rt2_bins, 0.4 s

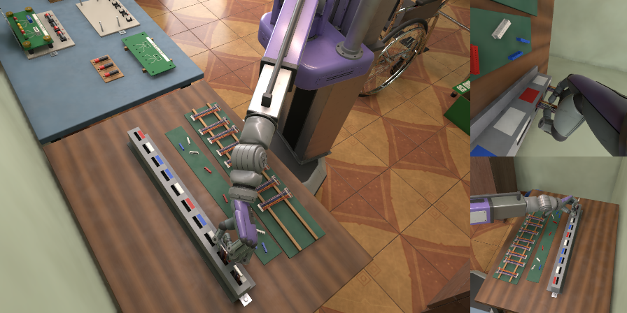R 587 584 871, 82 20 -54, -25 97 -3, 0, tips 18 33 105, 18 61 104, 7 34 81, -8 30 73, -18 32 66. Base. Camera 707 788 1593, -30 -50 -81, -90 43 7

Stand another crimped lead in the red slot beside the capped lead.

0 128 128 127 128 128 128 253 128 127 128 128 130 129 128 128 128 128 128 128 128 128 128 128 128 128
